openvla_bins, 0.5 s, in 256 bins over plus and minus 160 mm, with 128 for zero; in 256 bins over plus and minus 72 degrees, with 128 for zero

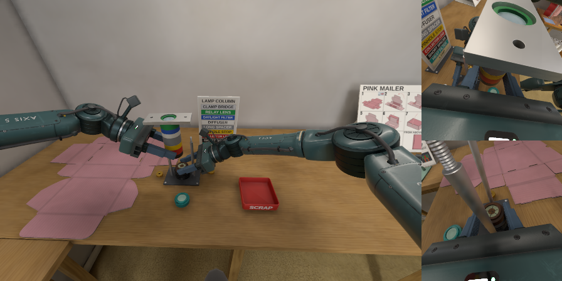R -103 92 570, -89 36 27, 2 -56 83, 47. L -106 23 441, 89 36 27, 2 56 -83, 47. Base. Camera 450, 0 -83 -56

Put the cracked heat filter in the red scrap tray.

128 119 122 128 128 128 83 135 213 151 128 119 122 83 128 128 128
